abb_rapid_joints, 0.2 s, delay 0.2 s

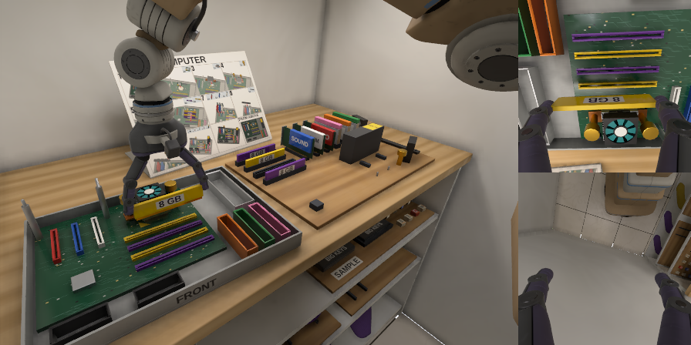R joints 152 4 -146 69 -85 71 35, 404 -243 379, 0 0 -100, 0 100 0, 126, tips 0 -74 146, 0 74 147. L joints 43 134 -111 90 -29 32 40, -100 691 77, 1 0 -100, -95 30 -1, 126, tips 0 71 147, 0 -72 147. Torso joints 480. Base. Camera -356 288 378, 70 53 -49, 61 -79 2
T_ROB_R: MoveAbsJ [152.4,3.6,-145.7,68.7,-84.8,71.4,35.1], vmax, fine, tool0;
T_ROB_R: g_MoveTo 126.1;
T_ROB_R: Set_thumb [0.0,-74.4,146.1];
T_ROB_R: Set_index [0.0,73.6,146.7];
T_ROB_L: MoveAbsJ [42.8,134.3,-111.0,89.6,-29.4,32.2,39.8], vmax, fine, tool0;
T_ROB_L: g_MoveTo 126.1;
T_ROB_L: Set_thumb [0.0,71.3,146.7];
T_ROB_L: Set_index [0.0,-72.1,146.6];
Set_torso [479.6];
Set_base [0.0,0.0,0.0];

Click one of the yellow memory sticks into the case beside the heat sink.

T_ROB_R: MoveAbsJ [152.3,3.6,-145.7,68.7,-84.8,71.4,35.0], vmax, fine, tool0;
T_ROB_L: MoveAbsJ [46.4,132.8,-117.2,86.4,-27.2,31.8,37.0], vmax, fine, tool0;
T_ROB_L: g_MoveTo 111.7;
T_ROB_L: Set_thumb [0.0,24.9,149.7];
T_ROB_L: Set_index [0.0,-0.9,142.8];
